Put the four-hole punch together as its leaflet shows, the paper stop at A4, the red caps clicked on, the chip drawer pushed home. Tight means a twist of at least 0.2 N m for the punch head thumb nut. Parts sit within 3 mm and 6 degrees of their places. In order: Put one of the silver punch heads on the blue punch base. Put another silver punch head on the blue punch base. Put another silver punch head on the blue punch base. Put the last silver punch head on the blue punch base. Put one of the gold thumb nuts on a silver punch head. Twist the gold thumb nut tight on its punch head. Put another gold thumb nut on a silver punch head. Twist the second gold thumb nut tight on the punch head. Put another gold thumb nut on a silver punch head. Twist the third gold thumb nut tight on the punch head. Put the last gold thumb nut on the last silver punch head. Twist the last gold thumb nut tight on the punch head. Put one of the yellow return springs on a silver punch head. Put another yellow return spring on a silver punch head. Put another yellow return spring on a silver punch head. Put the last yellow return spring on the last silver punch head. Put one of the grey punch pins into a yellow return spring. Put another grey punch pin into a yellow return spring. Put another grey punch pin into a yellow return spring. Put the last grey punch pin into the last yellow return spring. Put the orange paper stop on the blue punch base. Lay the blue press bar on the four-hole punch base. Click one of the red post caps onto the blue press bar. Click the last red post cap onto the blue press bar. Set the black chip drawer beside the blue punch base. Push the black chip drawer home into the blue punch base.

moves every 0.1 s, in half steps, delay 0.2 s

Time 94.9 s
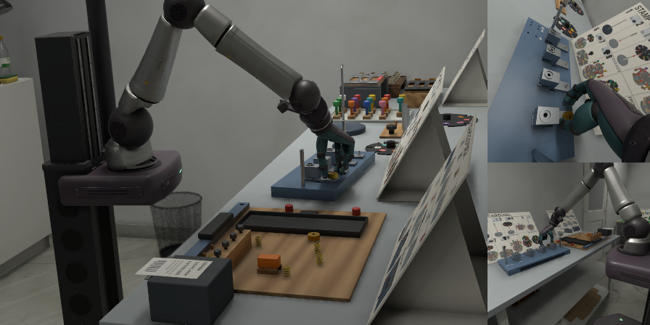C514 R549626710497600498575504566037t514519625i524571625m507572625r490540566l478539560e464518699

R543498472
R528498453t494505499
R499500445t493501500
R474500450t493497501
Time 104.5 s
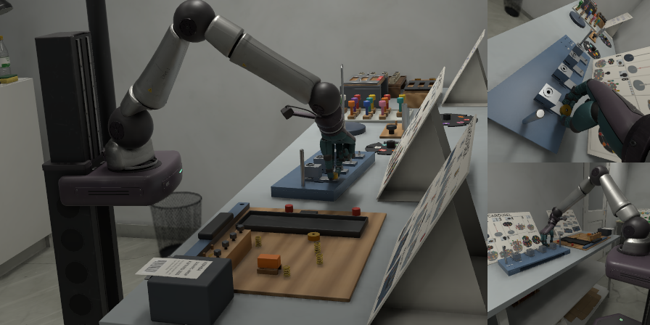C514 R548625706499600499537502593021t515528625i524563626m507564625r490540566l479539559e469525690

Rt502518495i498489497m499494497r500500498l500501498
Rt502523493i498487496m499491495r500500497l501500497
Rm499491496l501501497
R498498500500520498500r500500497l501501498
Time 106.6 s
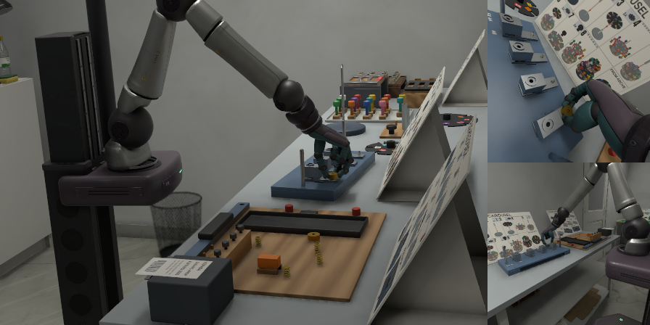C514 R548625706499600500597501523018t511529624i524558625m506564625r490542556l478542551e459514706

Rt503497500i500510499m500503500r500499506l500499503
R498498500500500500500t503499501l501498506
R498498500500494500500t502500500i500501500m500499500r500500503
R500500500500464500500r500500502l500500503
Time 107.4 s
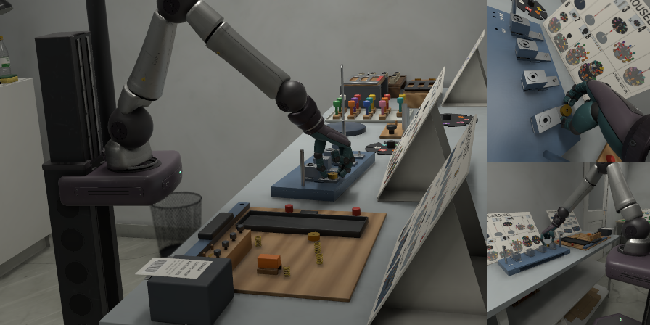C514 R549626706498600499592502538031t514524624i524570625m506570625r490540563l478540558e460515702

R498498498502394500500
R496498497502424500500
hold
R496498499
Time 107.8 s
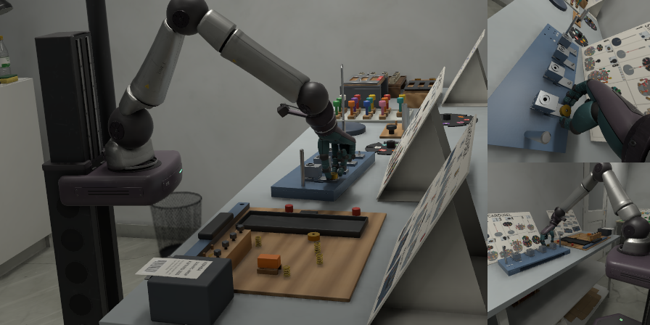C514 R549626706499600498553502585031t514524624i524569625m506569625r490540566l479540559e467522692

hold
hold
Rt501505500i500496500m500495500
hold
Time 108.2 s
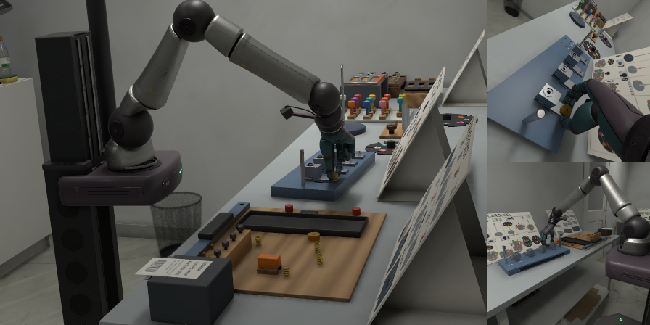C514 R548625705499600499537502593031t514524624i524569625m506569625r490540566l479540559e469525690

Rt500505500i500496500m500495500
Rt500501500i500496500m500495500
Rt500499500i500496500m500495500
Ri500496500m500500499
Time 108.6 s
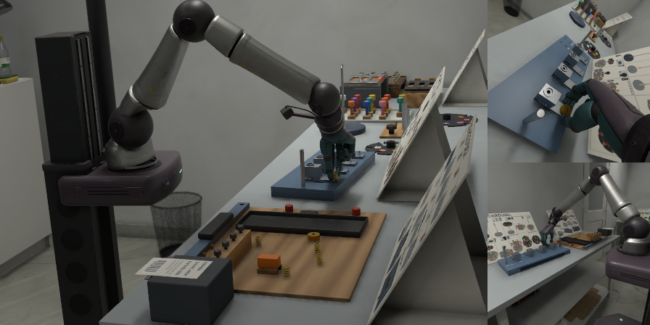C514 R548626705499600499537502593022t515528625i524565625m506564625r490540566l479540559e469525690

Ri500496500m500501499
Ri500495500
Rt501511498i499496499m500494499r500500499
Rt502518495i498493497m499490497r500500497l500500497
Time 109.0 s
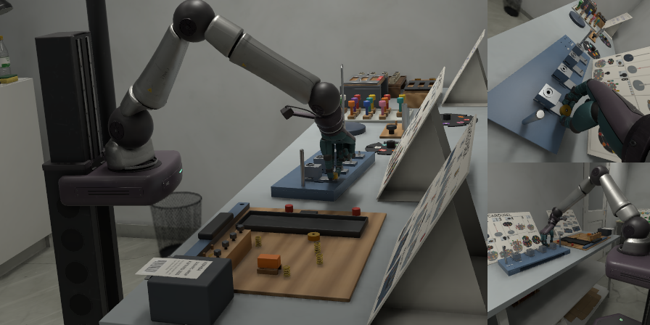C514 R548625706499600499537502593021t515527625i524561626m506564625r490540566l479540559e469525690

R498500498500506500500t501514496i498495497m499492497l501500497
R498500500500534500500t501516495i498493497m500492497r500500497
R500498500500570500500t501518494i499491497m500490496r500500497l501501498
R500498500500596500500t502521493i498490497m500489496l500500498
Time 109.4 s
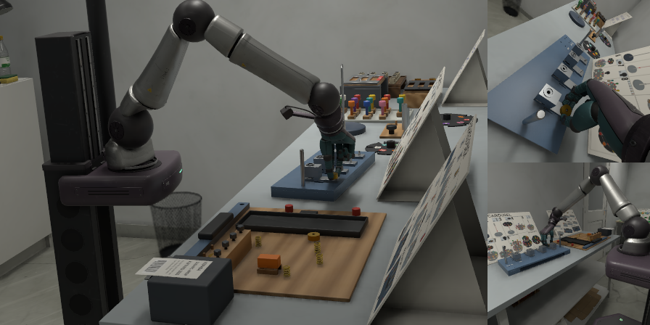C514 R548626706499600499539502592018t515529624i524561625m506562625r490540563l479540557e469525690

R500498500498608500500t504524492i498489497m499487495r500500497l500500498
R500498498498612500500t507527490i497489496m499486494r500500497l500500498
R501498496498608498500t511528490m499485493l500501498
R501496494498578498500t514528490r500501498l500501498
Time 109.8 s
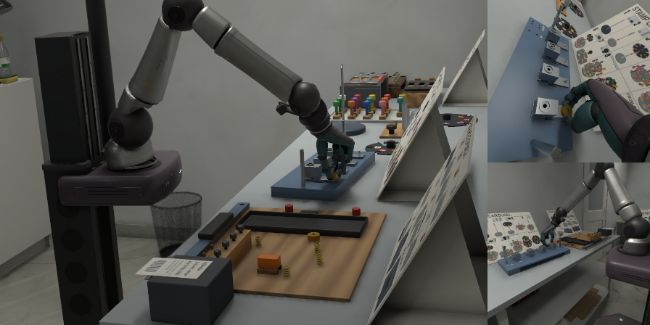C514 R548626706498600499579502561015t508530623i524558625m506562625r490540560l479540554e463519695

Rt517528490i498490496l500501498
hold
Rt519527489i498489495m499484492r499501499l500501499
hold
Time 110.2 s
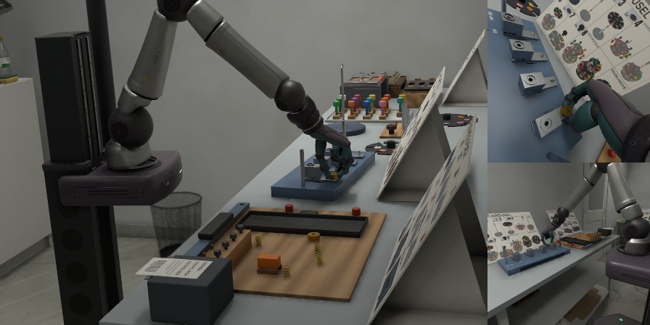C514 R549626706498600500597502524014t505531623i524559625m507562625r490541557l478541552e459514705

R498498498500502500500t520527489m498484492r500501499
Rt510514497i498494498m498492497
Rt499500500i500499500m499500500r500499501
Rt499498500i500502500m501502500r500499501
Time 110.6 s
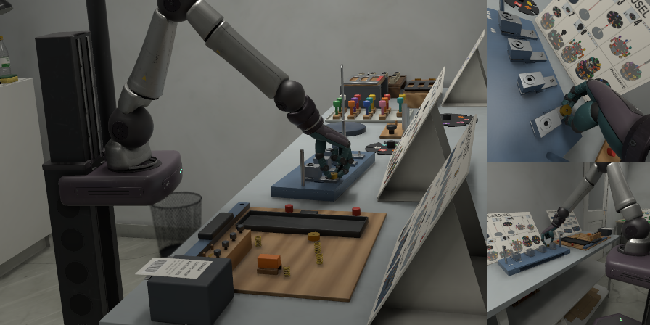C514 R549626705498600500597502524014t507531623i525559624m507562625r490542556l478542551e459514706

R496498499t499496500i500504500m501504500
Rt503494500i500508500m500507500r500500502l500499502
Rt507494501i500508500l500499503
Rt507497501i499505501m499503500r500500504l501498505
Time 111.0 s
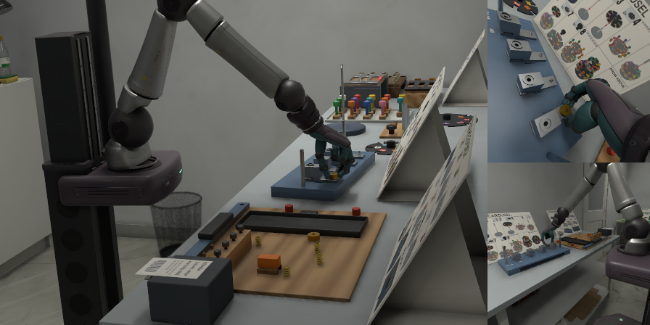C514 R549626705498600500597502523021t505528623i525563625m508565625r490541557l478542551e459514706

Rt506500501m499500500r500500504l500500503
R498500500500482500500l501499505
R498500502500448500500r500500502l501498503e511516457
R498500500500416500500t501500500r500500502l501499503
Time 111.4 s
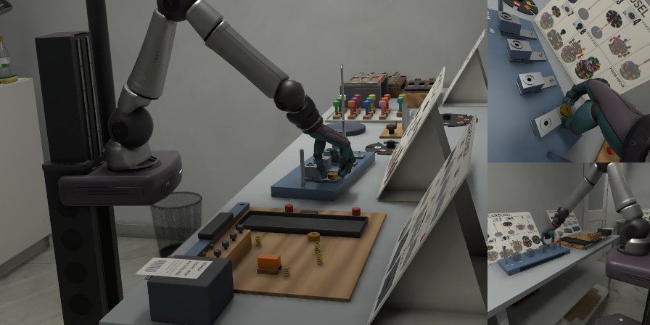C514 R548626705498600500597502523031t513524624i524569626m507570625r490540562l478540556e459514706

R498498500500396500500r500500502
R498498498502390498500r500500502
R498498498502388500500r500500502
R496498497502408500500
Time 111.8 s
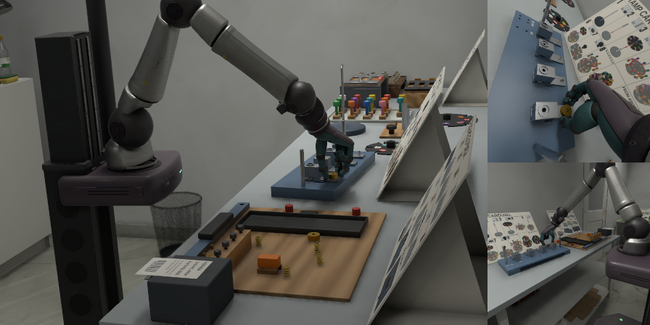C514 R549626706498600498577503564030t514524624i524569626m506569625r490540564l479539559e462517698

R496498499500442500500
R496498499
hold
hold
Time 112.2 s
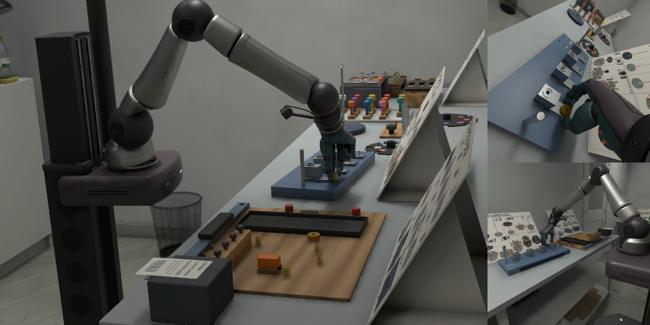C514 R548626705499600498538502592030t515524624i524569626m506569625r490540566l479539560e468525690

hold
Rt500505500i500494500m500495500
hold
Rt500505500i500493500m500495500
Rt501500500i500493500m500495500
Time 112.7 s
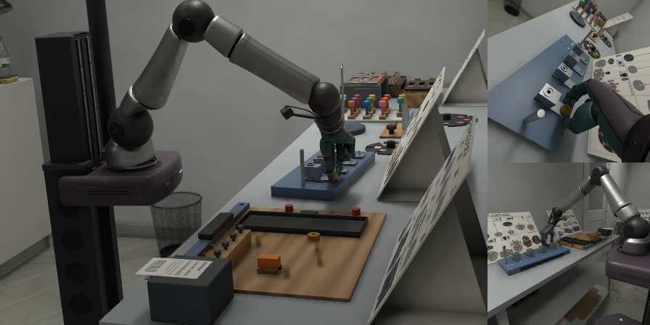C514 R548626705499600498537502593025t515527624i524566626m506567626r490540566l479539560e469525689

Rt500499500i500495500m500495500
Rt501506499i499496499m500498499
Rt502519495i498492497m500494497r500500498l500500498
Rt503529489i497487494m499489494r500500497
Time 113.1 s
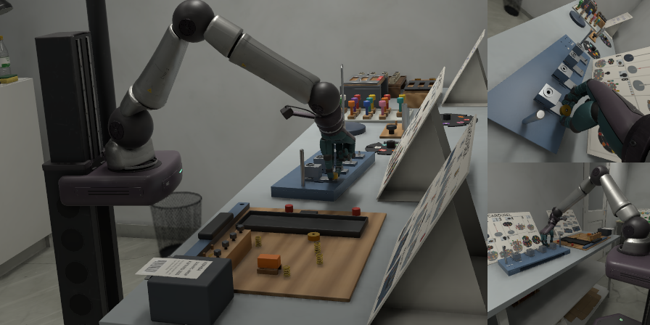C514 R549625706499600498537502593021t515526625i525561626m506562626r490540566l479539560e469525689

R498498500500518500500t503531488i497485494m499487494l501500497
R500498500500552500500i497484494m499486494r500500497
R500498500500586500500r500500497l501500498
R500498500500604500500l500500498
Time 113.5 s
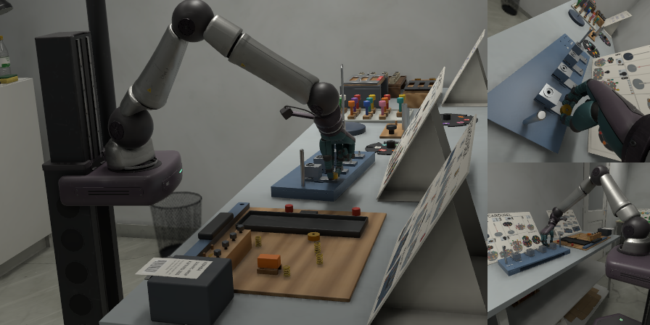C514 R548626705499600498541502591016t515530624i524561626m506562625r490540563l479539557e469525689

R500498498500612498500t507530488m499485493r500500497l500500498
R501498496500612498500
R501496496498594498500t513529489i497489496r500500497l500501498
R501496494498560498500t517529489m500484493r499501498l500501498
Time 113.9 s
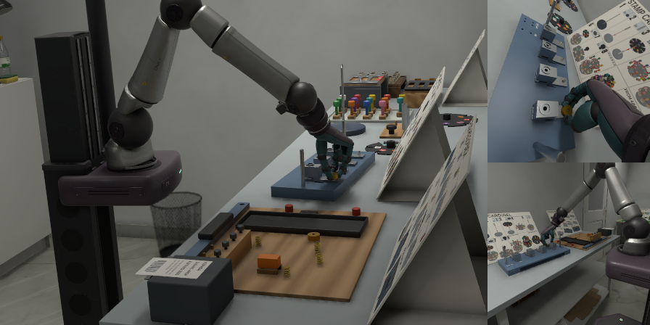C514 R548626706498600500584502555014t506531623i524557625m506563625r491540560l479539554e462518696

R502496492498530498500t521528489m500483492l500501498
Rt523529489r499501499
Rt524529489m499482492r500501499l500501499
Rt525529488r500501499l500501499
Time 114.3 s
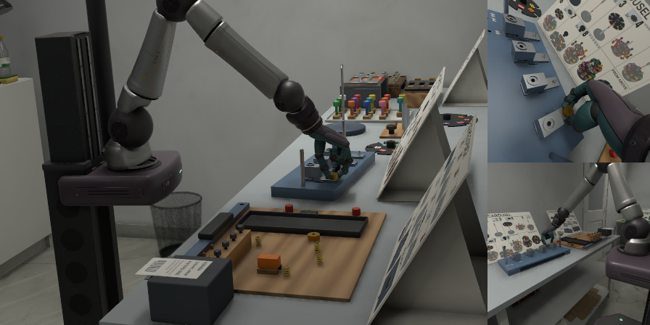C514 R548626707498600500597502525012t502533622i524554624m507564625r490541558l479541552e459514705

Rt515523493i498494497m498486494
Rt507508499i499498499m499495498
Rt500499500i500501500m500501500r500499501l500499501
Rt500497500i500503500m501503500
Rt501495500i500505500m500505500
Rt508489501i501514500m500511499r500500503l501499503
Rt511491502i500516501m499509500r500500504l501499504
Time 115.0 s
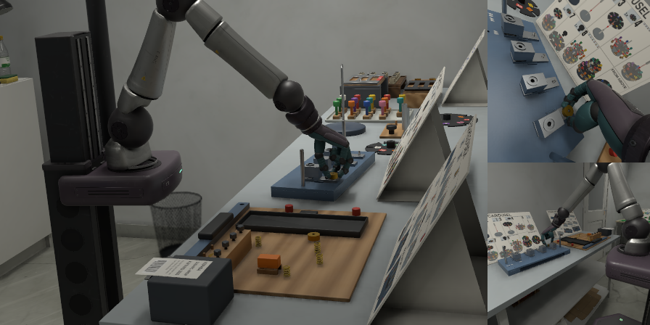C514 R548626707498600500597502524015t501531622i525555624m507566626r490541557l478541552e459514705

Rt510495502i498516500m499502500l500499502
Rt506499501i498506501r500501504l500500502
Rt503501500i499500500m500497500l500500502
Rt502501500i500496500r500500503
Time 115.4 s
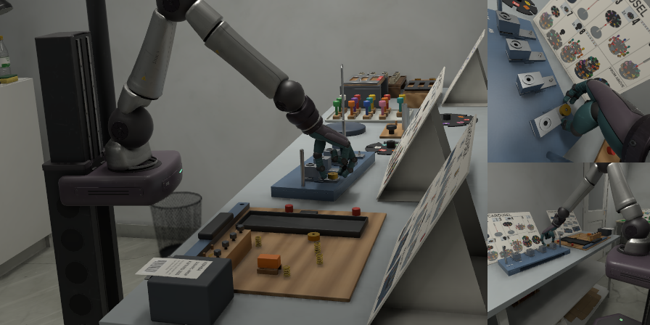C514 R549626705499600500597501523038t511521624i525573625m506575625r490541561l478540555e459514705

Rl500500502
Rt501500500
Rr500499501l501500502
R498496500r500499501
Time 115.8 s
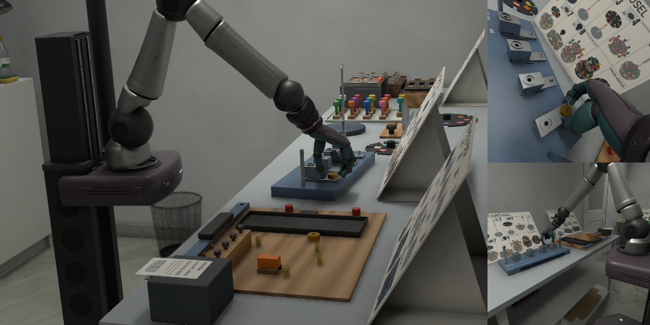C514 R548626706499600500597501523035t514522624i524572625m506572625r490541565l478540558e459514705

R498482500
R495464495
R484442480500498500500e467480524
R468432459500496500500
R446444426500494500500
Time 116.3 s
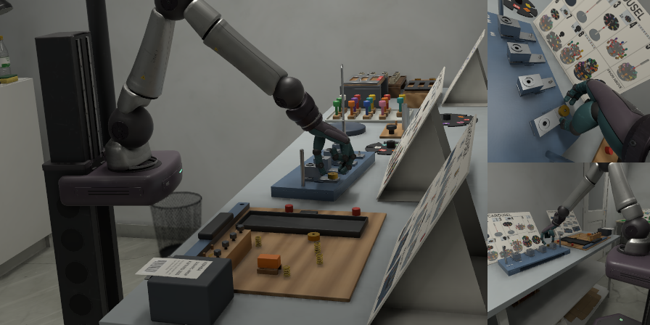C514 R548622705499600500597501523035t515522624i524572625m506572625r490540566l479539559e458513706

R427466399500492500500
R413486378500490500500
R408496373500490500500
R408498373500490500500
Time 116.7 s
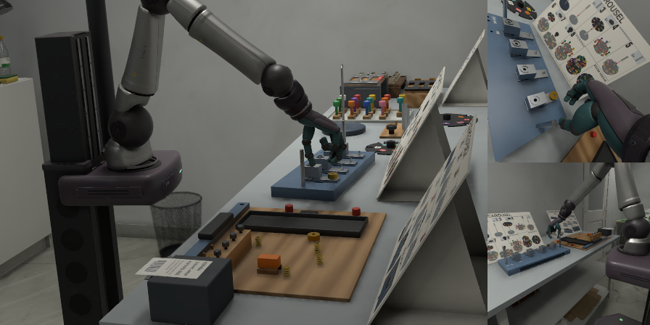C514 R540614693499600499596501526035t515522624i524572625m506572625r490540566l479539559e449509707

R408498373500490500500
R407498375500490500500
R405500374502490500500
R405500374502490500500
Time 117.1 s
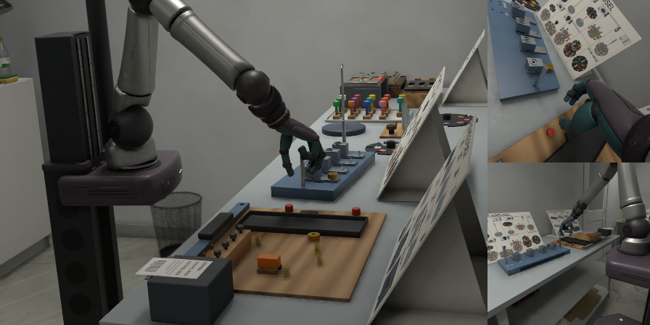C514 R524614672499600499595501532035t515522624i524572625m506572625r490540566l479539559e443509701

R406500372500488500500
R408498373500488498500
R408500373500490500500
R407504375500490500500
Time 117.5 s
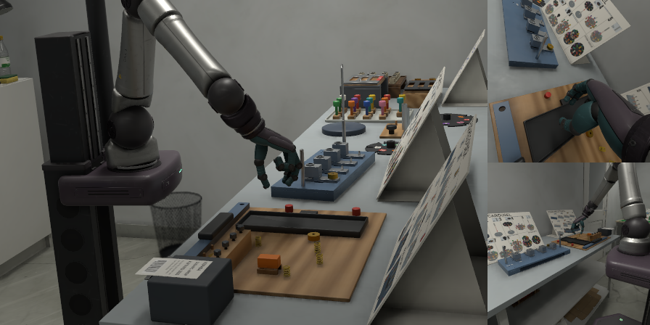C514 R509614651500600500592500538035t515522624i524572625m506572625r490540566l479539559e441510694

R410512379500490500500
R426540403500492500500e504540429
R449568432500494500500
R472578466
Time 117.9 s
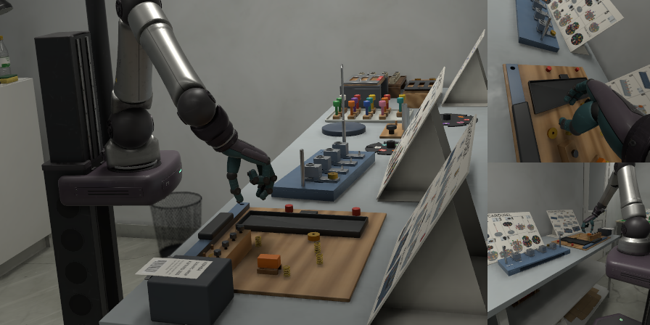C514 R494615630500600500590500544035t515522624i524572625m506572625r490540566l479539559e439515683

R489568485
R496544497
R500526502
R500512502
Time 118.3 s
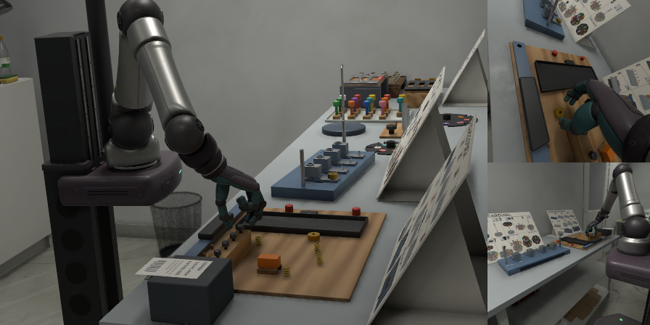C514 R489627623500600500589500545035t515522624i524572625m506572625r490540566l479539559e441521673

R498506502
hold
hold
hold
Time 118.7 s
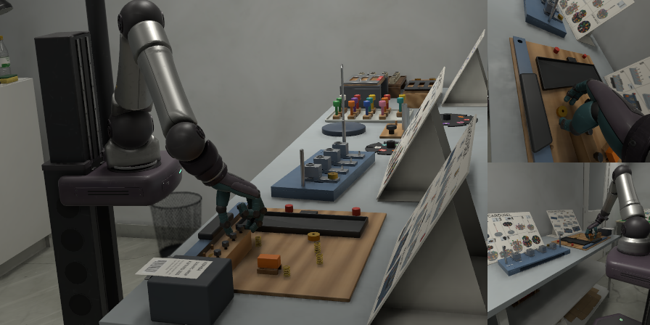C514 R490629623500600500589500545035t515522624i524572625m506572625r490540566l479539559e441523671

hold
hold
R499500504
hold
hold
R499498504
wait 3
R500506500
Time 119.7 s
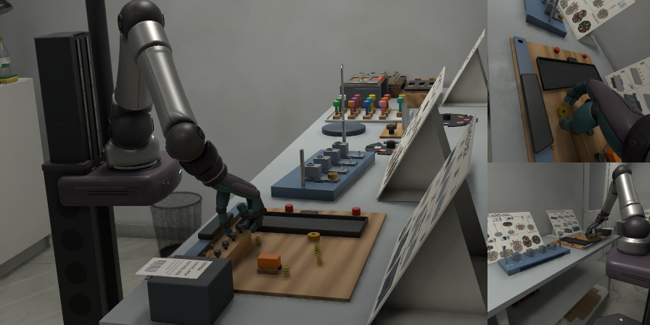C514 R489630624500600500589500545035t515522624i524572625m506572625r490540566l479539559e441523671

R498514500
R498520500
R498518502
R498512502
hold
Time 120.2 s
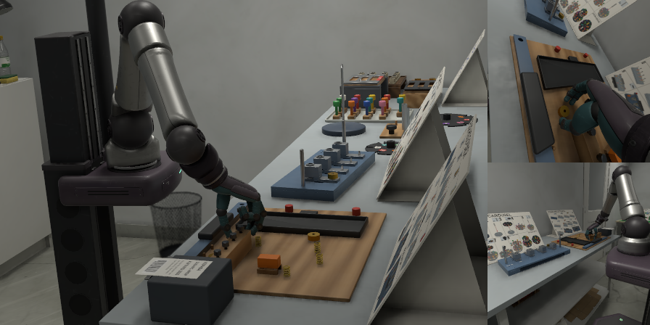C514 R489631623500600500589500545035t515522624i524572625m506572625r490540566l479539559e441523670

hold
hold
Rt500504500i500496500m500495500
hold
Rt500504500m500495500
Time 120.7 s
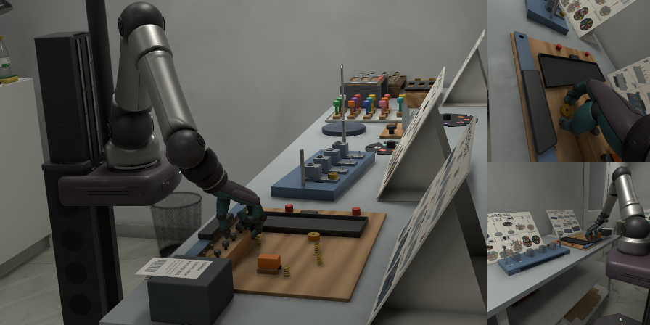C514 R489633623500600500589500545035t515522624i524572625m506572625r490540566l479539559e442524669

Rt500504500i500496500m500495500
Rm500495500
Rt500504500i500496500m500495500
Rt500501500i500496500m500497500
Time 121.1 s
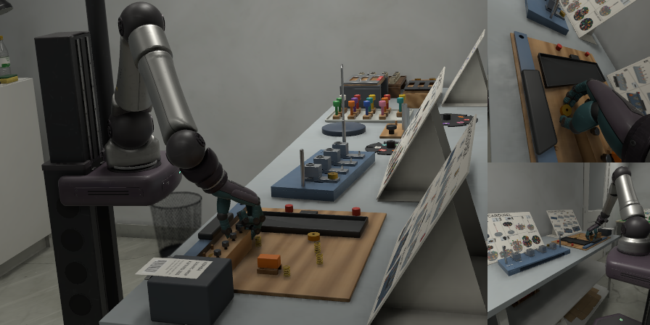C514 R489633623500600500589500545025t515526624i524567625m506566625r490540566l479539559e442524669

Rt500499500m500500499
Ri500496500
Rt500502499i500501500m500499499
Rt501513497i499497499m500494498r500501499l500500499
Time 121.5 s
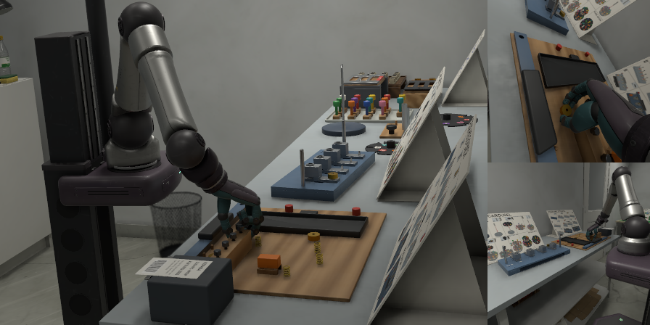C514 R489633623500600500589500545021t515527625i524563625m506563626r490540566l479539559e442524669

Rt502519495i499494498m500491497r500500497l500500497
R500496502t501515496
R500482502t501517495i499492497m499490496r500500497l501500497
R501462504t502519494i498491497m499489496r500500497l501501498
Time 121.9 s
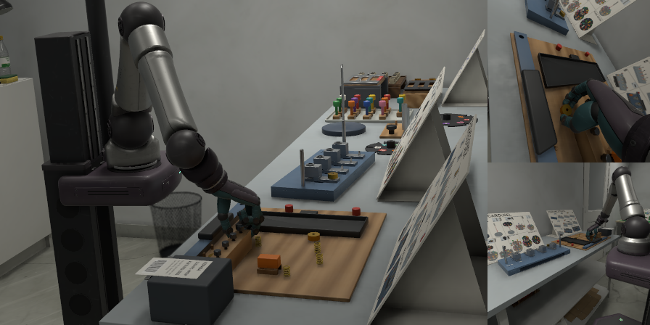C514 R489633623500600500589500545018t515529624i523562625m507563625r490540565l479540558e442524669

R507430514r500500497l501501498
R517408528500498500500t502520494r500500497l500500498
R537402559500496500500r500500497l500500498
R556414587500494500500
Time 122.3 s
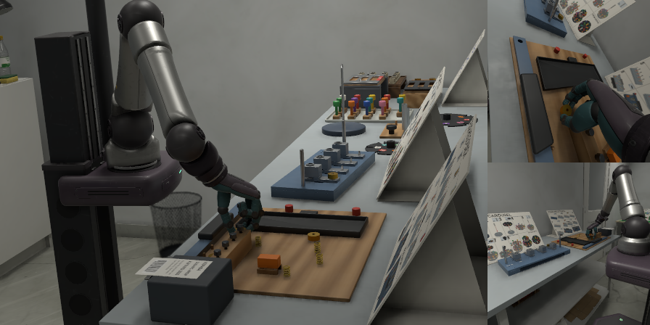C514 R490628624500600500589500545017t515529624i523561625m506562625r490540561l479540555e441522672

R575440613500492500500t502521493i499491497m500489495r500501498l500501498
R582468627500492500500t502524491i499489496m499487494
R587488634500490500500
R586496636500490498500r499501499l500501499
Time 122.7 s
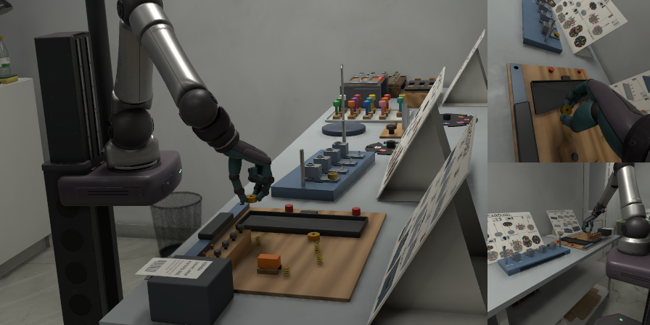C514 R498614636500600500588500548017t515530624i523561625m506562625r491540558l479541553e440514684

R588498637502490498500
R587498634502490498500
R587498634500490500500t501523492r500502499
R587498634500490500500
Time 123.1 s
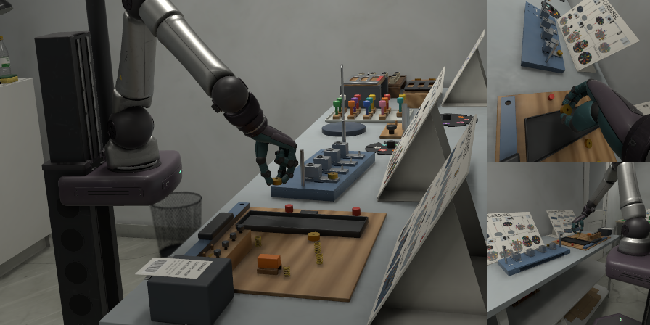C514 R513612658500600500585500553017t515530624i524561625m505562625r490541557l478542551e442511693

R589498635500490500500
R589498635500490498500
R587498634500490498500
R587498634500492498500t502524491m500486493
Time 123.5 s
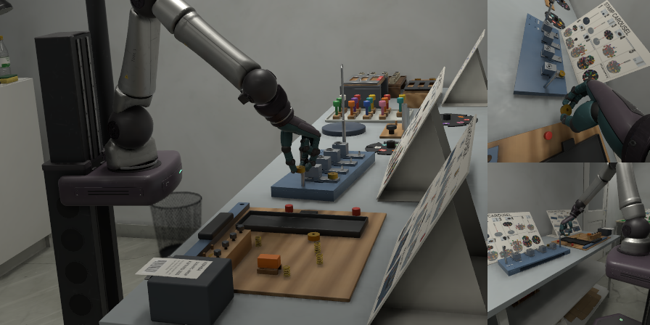C514 R528612680500600500582500557017t515530624i524561625m505562625r490543556l478542551e445510698

R587498634500492498500t502527490i498488496m500485493
R587502632500490500500e561518531
R581512623500490498500
R570524608500492498500
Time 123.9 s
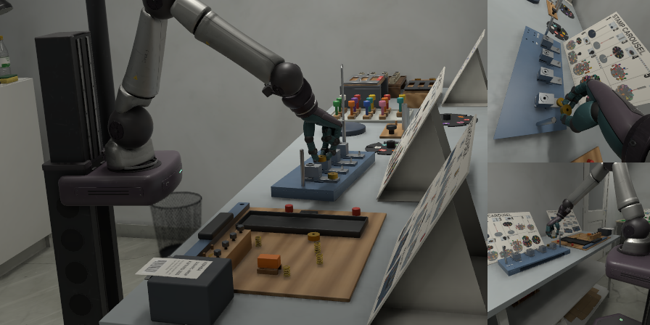C514 R543613702500600500579500562017t515530624i524561625m506562625r490543556l478542551e453512702

R549538578
R529542549
R512536521500498500500
R505522507
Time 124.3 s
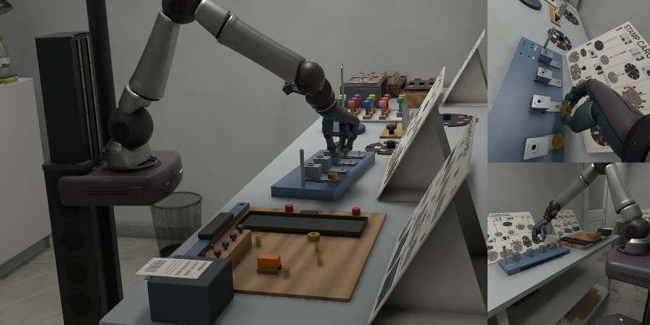C514 R555616721500600500576500565016t515530624i524561625m506562625r490543556l478542551e463516706

R500510500
R498506500
hold
hold
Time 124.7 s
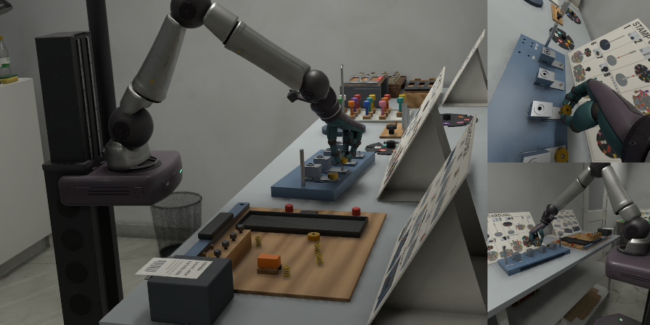C514 R557621724500600500575500566016t515530624i524561625m506562625r490543556l478542551e467518705

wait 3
R498498498
R497498495
hold
hold
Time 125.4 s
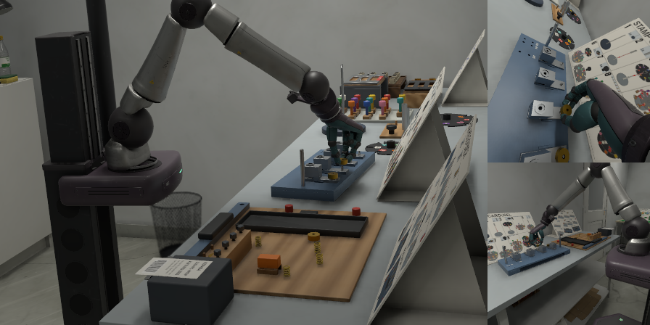C514 R557622724500600500575500566016t515530624i524561625m506562625r490543556l478542551e467518705

R498498500
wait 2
R496498499498500498500
R494496501499500496500
R494498501
R496500501498500498500
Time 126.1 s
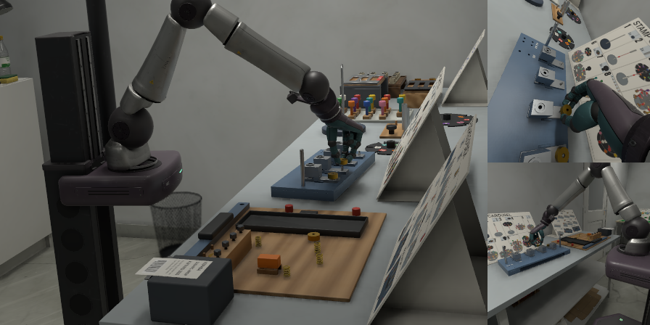C514 R557622724500600500575500566016t515530624i524561625m506562625r490543556l478542551e467518705

R498504500
R498508500
R498510500m500484493
R498512500
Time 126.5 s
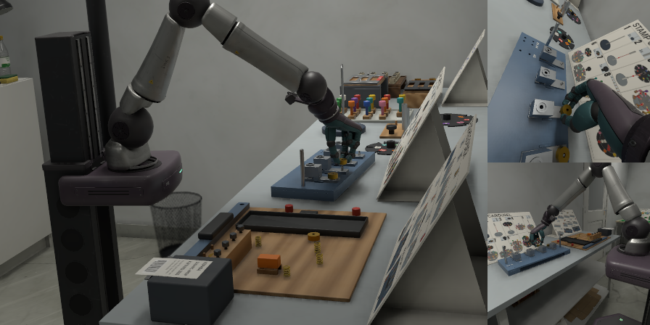C514 R557622724502600499575499566016t515530624i524561625m506562625r490543556l478542551e466518705

R498512500
R498510500
hold
hold
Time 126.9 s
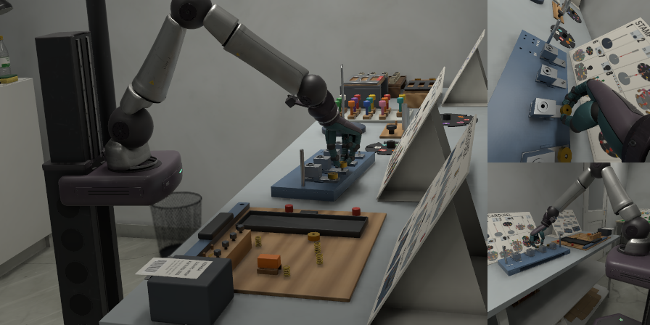C514 R557624724502600499575500566017t514530624i524561625m507562625r490543556l478542551e467519704

hold
R498500500t501514496i499494498m499492496
Rt500499500i500499500m500499500
Rt500498500i500502500m500502500
Rt500497500i500504500m500504500
Rt501493500i500509500m500509500r500499502l500499501
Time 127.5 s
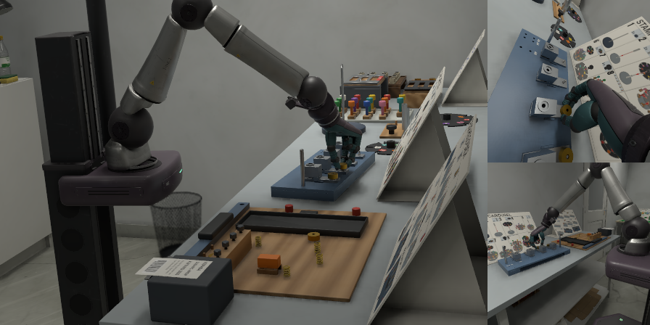C514 R557625724502600499575499566018t514529624i524560625m507563625r490543556l478542551e468519704

Ri500509500m500508500r500497503l501498505
Rt501497500m499505500r500498506l500499503
Rm499501500r500499504l501498504
R500498500500500502500l501498503
